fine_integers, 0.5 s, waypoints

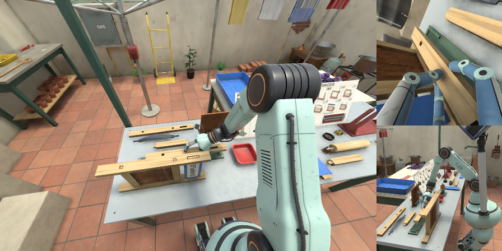R 402 155 915, 0 84 -54, 0 -54 -84, 23, tips 0 -1 143, 25 14 146, -26 14 146. Base. Head -9 49. Camera 50 198 1525, 65 -10 -75, -16 -99 0
40207,15498,91540,-21430,-39,5,2312,0,-96,14335,2475,1354,14600,-2583,1427,14569,0,0,0,-1572,8498

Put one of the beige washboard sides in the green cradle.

40809,18075,88683,-22132,27,-14,774,0,399,14136,1174,660,14100,-1308,777,14075,-12,-8,0,-1573,8498
